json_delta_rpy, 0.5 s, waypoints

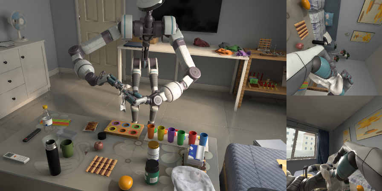R 699 -228 386, 29 85 -45, 68 15 72, 12, tips 22 35 153, 23 81 155, 9 54 93. L 727 -192 357, -20 -81 56, -83 44 34, 0, tips 14 -53 153, 26 -63 155, 9 -56 79. Camera 2145 -167 967, -91 7 -41, 6 100 3

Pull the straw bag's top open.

{"right": {"position": {"x": -4.9, "y": -14.4, "z": 5.9}, "rotation": {"roll": 0.1, "pitch": 0.0, "yaw": 0.1}, "thumb": {"thumb_x": -0.2, "thumb_y": -0.2, "thumb_z": 0.2}, "index": {"index_x": -0.2, "index_y": 0.5, "index_z": -0.3}, "middle": {"middle_x": 0.0, "middle_y": 0.2, "middle_z": -0.2}}, "left": {"position": {"x": 0.0, "y": 0.1, "z": 0.0}, "thumb": {"thumb_x": 11.0, "thumb_y": -33.2, "thumb_z": -15.3}, "index": {"index_x": 5.7, "index_y": 32.9, "index_z": -17.0}, "middle": {"middle_x": 0.0, "middle_y": 0.2, "middle_z": -0.2}}}
